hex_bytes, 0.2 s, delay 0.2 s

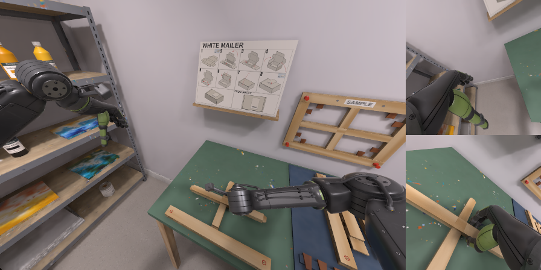R 129 563 328, -4 100 1, 43 1 90, 23, tips 15 27 124, 24 65 125, 6 65 125, -10 43 56, -22 42 51. L -307 252 404, 0 100 1, -5 1 -100, 96, tips 15 12 123, 21 -106 124, 4 -106 125, -13 -107 122, -28 -104 102. Base. Camera 590, 0 54 84, 100 0 0

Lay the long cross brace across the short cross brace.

8057FD805800800800EB6800800800800800800800800800800800800800800800800800800800800800000800800800800800800800800800800800800800800800800800800
